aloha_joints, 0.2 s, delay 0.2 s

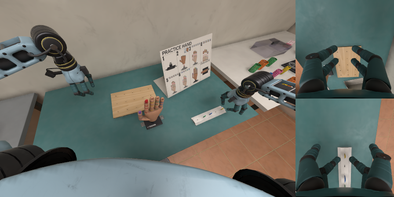R joints 103 75 -120 102 -105 72 3, 462 -439 62, 11 -20 -97, -88 -47 0, 112, tips 19 -66 131, 19 66 131, -19 19 131, -19 -20 131. L joints 117 80 -109 121 -82 94 59, 389 322 200, 0 0 -100, 95 31 0, 33, tips 19 24 131, 19 -25 131, -19 -24 131, -19 24 131. Torso joints 659. Base. Camera 123 7 567, 55 6 -83, 10 -99 0
[2.048, 1.391, -1.901, 2.120, -1.426, 1.647, 1.033, 0.29, 0.019, 0.024, 0.131, 0.019, -0.025, 0.131, -0.019, -0.024, 0.131, -0.019, 0.024, 0.131, 1.794, 1.316, -2.102, 1.782, -1.827, 1.249, 0.045, 1.00, 0.019, -0.066, 0.131, 0.019, 0.066, 0.131, -0.019, 0.019, 0.131, -0.019, -0.020, 0.131, 0.659, 0.000, 0.000, 0.000]

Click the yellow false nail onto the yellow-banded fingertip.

[2.047, 1.391, -1.901, 2.119, -1.426, 1.647, 1.033, 0.29, 0.019, 0.024, 0.131, 0.019, -0.025, 0.131, -0.019, -0.024, 0.131, -0.019, 0.025, 0.131, 1.755, 1.302, -2.114, 1.767, -1.843, 1.203, 0.060, 1.00, 0.019, -0.065, 0.131, 0.019, 0.066, 0.131, -0.019, 0.019, 0.131, -0.019, -0.019, 0.131, 0.659, 0.000, 0.000, 0.000]
